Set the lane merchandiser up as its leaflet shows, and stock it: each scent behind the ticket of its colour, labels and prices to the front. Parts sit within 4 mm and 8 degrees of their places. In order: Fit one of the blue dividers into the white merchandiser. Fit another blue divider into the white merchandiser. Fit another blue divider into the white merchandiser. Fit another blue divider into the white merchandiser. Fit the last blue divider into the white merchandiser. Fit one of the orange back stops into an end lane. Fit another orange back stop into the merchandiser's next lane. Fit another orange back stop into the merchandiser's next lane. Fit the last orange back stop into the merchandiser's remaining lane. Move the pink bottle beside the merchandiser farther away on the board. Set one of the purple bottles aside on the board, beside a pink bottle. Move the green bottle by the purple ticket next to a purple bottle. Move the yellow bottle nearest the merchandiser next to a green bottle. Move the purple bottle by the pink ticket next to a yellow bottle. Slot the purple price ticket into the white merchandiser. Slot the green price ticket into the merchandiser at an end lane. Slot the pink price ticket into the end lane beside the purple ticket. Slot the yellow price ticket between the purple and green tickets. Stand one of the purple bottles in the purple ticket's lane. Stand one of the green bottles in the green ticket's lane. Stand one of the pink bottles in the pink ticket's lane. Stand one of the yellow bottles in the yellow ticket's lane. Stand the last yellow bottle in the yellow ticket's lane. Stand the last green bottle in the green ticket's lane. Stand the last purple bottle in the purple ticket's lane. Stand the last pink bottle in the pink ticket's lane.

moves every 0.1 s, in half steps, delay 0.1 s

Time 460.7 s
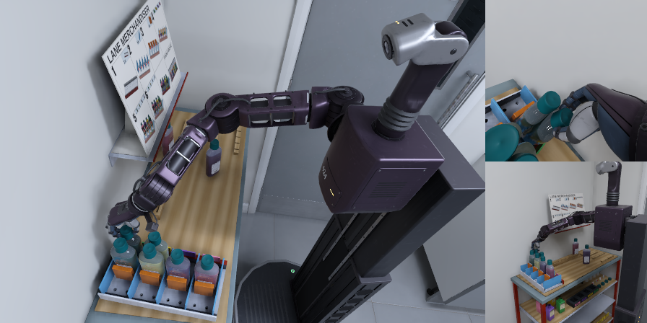C547 R442691353500600499400500492027t512517604i520556605m505557605r492536547l482535543e503627409

R504500498t501511498i499494498m500496499
Rt500502500i500499500m500499500
Rt500498500i500502500m500502500
Rt500496500i500503500m500504500
Rt500494500i500509500m500508500r500500501l500500501
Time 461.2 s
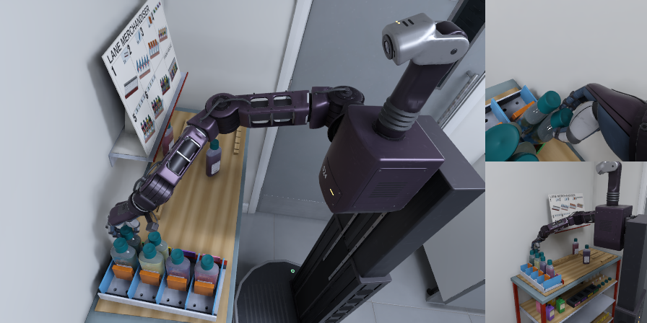C547 R442691353500600499400500492032t512514605i521558605m505559605r492536547l482535543e503627409

Rt500490500i500516500m500514500r500499504l500500502
Rt501494500i500512500m500510500r500499503l500499502
Ri499506500r500498505l501498505
Rr500500503l500499503
Rr500500503l500500503
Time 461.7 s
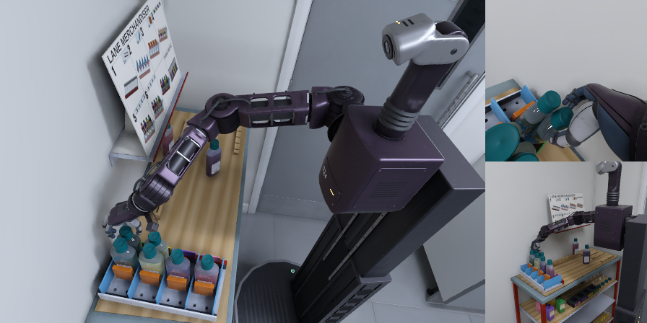C547 R442691353500600499400500492052t513507605i520572606m505571605r492534552l482533547e503627409

Rr500500502l500500501
Rr500499503l501499502
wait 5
R504498498
hold
R503498500
